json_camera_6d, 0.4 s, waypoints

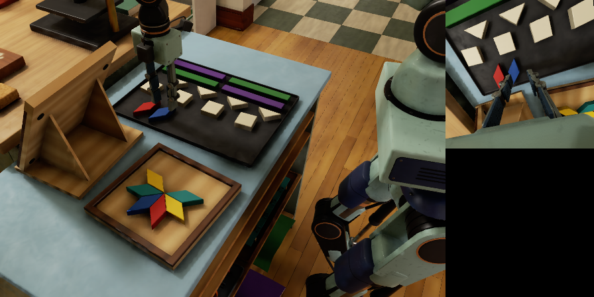R -145 -125 1009, 0 72 70, 83 39 -40, 40. Base. Camera 689, 0 -72 -70
{"arm": {"position": [-0.145, -0.125, 1.009], "rotation": [0.556, -0.579, 0.596, 0.831, 0.388, -0.398], "gripper": 0.040}, "base": [0.000, 0.000, 0.000]}

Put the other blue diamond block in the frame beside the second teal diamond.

{"arm": {"position": [-0.151, -0.127, 1.033], "rotation": [0.492, -0.606, 0.625, 0.871, 0.344, -0.351], "gripper": 0.040}, "base": [0.000, 0.000, 0.000]}
